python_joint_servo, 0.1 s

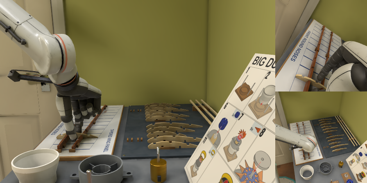R joints 8 2 131 37 66 -136, 454 109 28, 1 11 -99, 27 96 10, 10, tips 21 43 176, 22 87 178, 9 60 102, -14 57 90, -31 57 81. Torso joints 442. Base. Camera 535 -631 288, 15 97 -19, 99 -16 -3
arm.servo_j([0.138, 0.043, 2.283, 0.641, 1.150, -2.367])
arm.gripper.move(0.010)
arm.move_thumb(0.021, 0.043, 0.176)
arm.move_index(0.022, 0.087, 0.178)
arm.move_middle(0.009, 0.060, 0.102)
arm.move_ring(-0.014, 0.057, 0.090)
arm.move_little(-0.031, 0.057, 0.081)
torso.move(0.442)
base.move(0.000, 0.000, 0.000)

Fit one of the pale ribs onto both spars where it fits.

arm.servo_j([0.140, 0.025, 2.254, 0.606, 1.185, -2.335])
arm.move_thumb(0.021, 0.044, 0.177)
arm.move_middle(0.009, 0.060, 0.104)
arm.move_ring(-0.014, 0.057, 0.093)
arm.move_little(-0.030, 0.057, 0.082)
